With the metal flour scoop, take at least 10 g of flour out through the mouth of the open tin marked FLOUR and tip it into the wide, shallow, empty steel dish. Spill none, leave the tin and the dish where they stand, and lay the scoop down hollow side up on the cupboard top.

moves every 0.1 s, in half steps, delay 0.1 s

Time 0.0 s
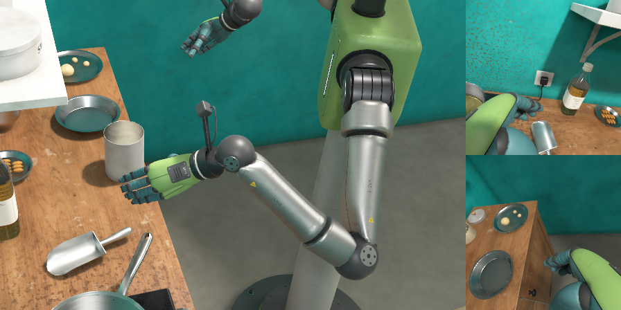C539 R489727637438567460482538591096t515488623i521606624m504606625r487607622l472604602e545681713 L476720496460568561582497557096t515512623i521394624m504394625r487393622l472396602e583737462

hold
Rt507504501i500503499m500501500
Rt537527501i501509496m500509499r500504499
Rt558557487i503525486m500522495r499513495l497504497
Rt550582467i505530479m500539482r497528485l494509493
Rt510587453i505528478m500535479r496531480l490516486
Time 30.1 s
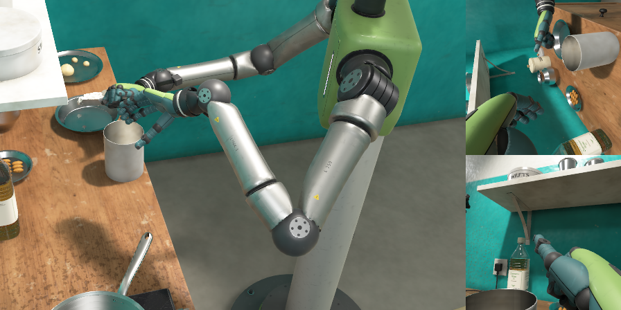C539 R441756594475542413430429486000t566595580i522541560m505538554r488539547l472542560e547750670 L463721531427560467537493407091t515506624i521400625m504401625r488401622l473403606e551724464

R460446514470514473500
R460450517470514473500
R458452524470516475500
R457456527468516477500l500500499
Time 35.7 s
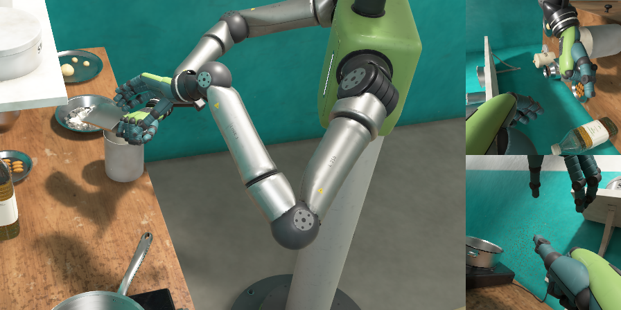C539 R463746538482569430452432445000t566595580i522540560m505538554r488539547l472541559e519718660 L462706524427560467537493407091t515506624i521400625m504401625r488401622l473403606e549716461

R518574455509494505500
R512590467507496502500
R508600475504498502500
R506602482504498502500e566600444
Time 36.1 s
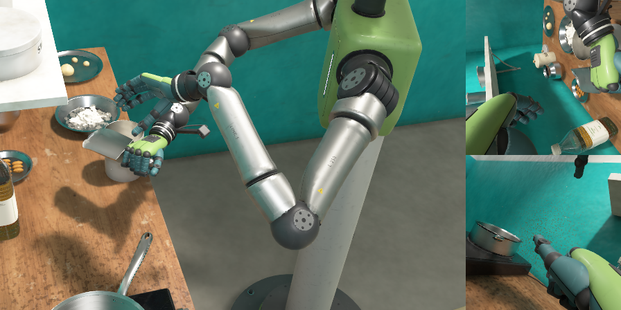C539 R467762527483574434457435438000t566595580i522540560m505538554r488539547l472541559e522726648 L462706524427560467536493407091t515506624i521400625m504401625r488401622l473403606e549716461

R504602489504500502500e569588442
R502602496e560564441
R502584499e541536449
R502566499e526518459
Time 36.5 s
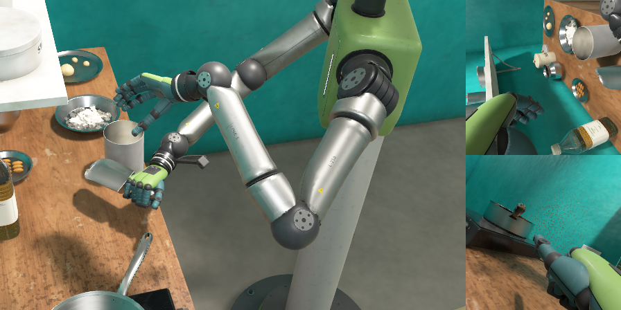C539 R468784525483575436458436436000t566595580i522540560m505538554r488539547l472541559e536745635 L463706524427560467536493407091t515506624i521400625m504401625r488401622l473403606e549716461

R500546500e515508467
R500532500e510502477
R500520500e503500485
R500512500500500500500i500501498m500502498e501498492
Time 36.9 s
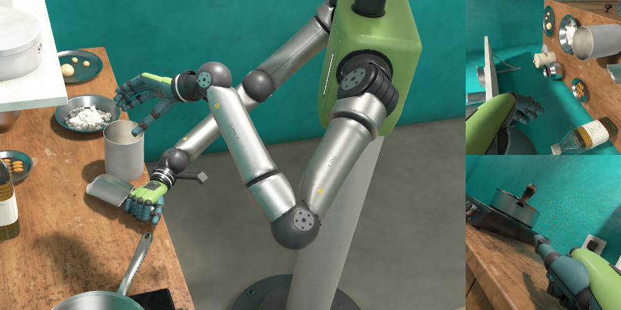C539 R468796525482574436458435437000t566595580i522540560m505538554r488539547l472541559e540747627 L463706524427560467536493407091t515506624i521400625m504401625r488401622l473403606e549716461

Ri500501510m500501513r501498512l500500505
Ri500514532m500512538r501505536l499511520
Ri501533541m500540554r500529553l497525530
R500500500i501535531m500544542r498541545
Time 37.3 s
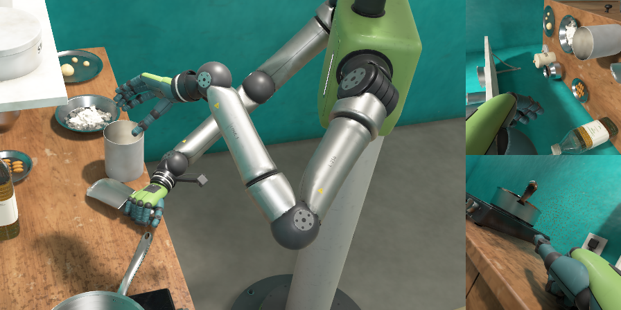C539 R468797524483574435458435437000t565595580i522541573m505538568r489536561l472542567e540747626 L462706524427560467536493407091t515506624i521400625m504401625r488401622l473403606e549716461

R500502500i501526513m500538520r498535524l497517511
Ri500513504m500516505r499519507l498508503
Ri500506501
Rr500502500
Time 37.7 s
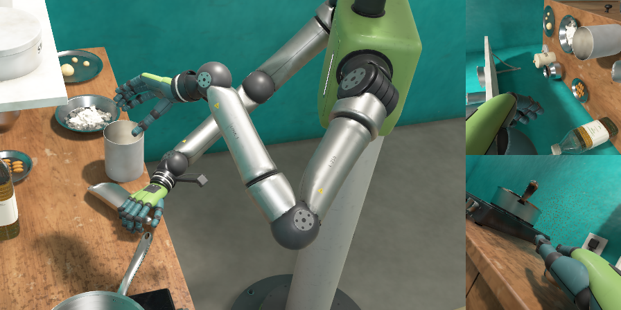C539 R468797524482574436458435437000t564595580i523577604m505584611r487577606l468567591e540747626 L462706524427560467536493407091t515506624i521400625m504401625r488401622l473403606e549716461

hold
hold
hold
hold
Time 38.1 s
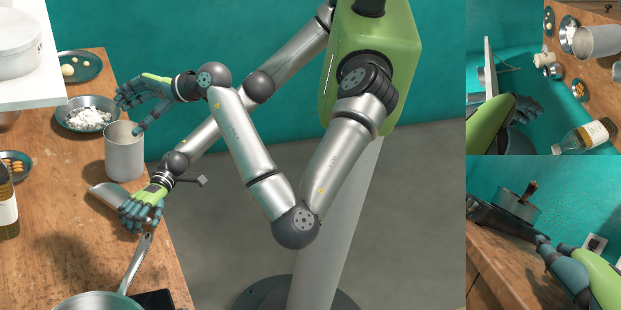C539 R468797524482574436458435437000t564595580i523580605m505584612r487579606l468569591e540747626 L463706524427560467536493407091t515506624i521400625m504401625r488401622l473403606e549716461

hold
R497500497
R495498494
R494490489
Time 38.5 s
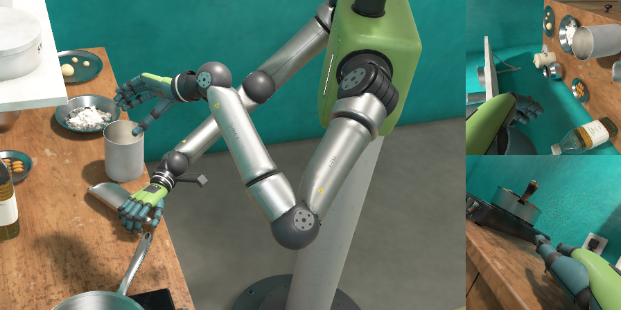C539 R468798524482575436458435437000t564595580i523580605m505584612r487579606l468569591e540747625 L463706524427560467536493407091t515506624i521400625m504401625r488401622l473403606e549716461

R494484489e486486498
R492472491e477482513
R495458494e474482529
R507444497e472482545
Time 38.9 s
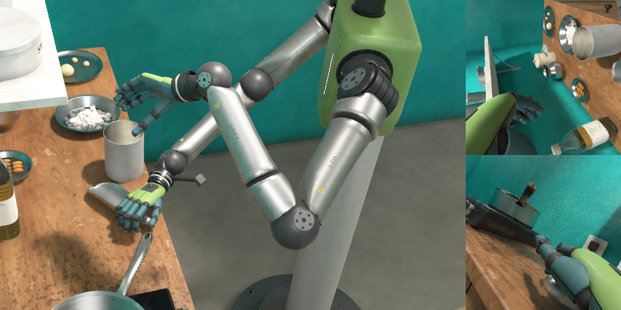C539 R467794522482574436458435437000t564595580i523580605m505584612r487579606l468569591e537744625 L463706524427560467536493407091t515506624i521400625m504401625r488401622l473403606e549716461

R518434501
R534424504
R548420505
R556422506
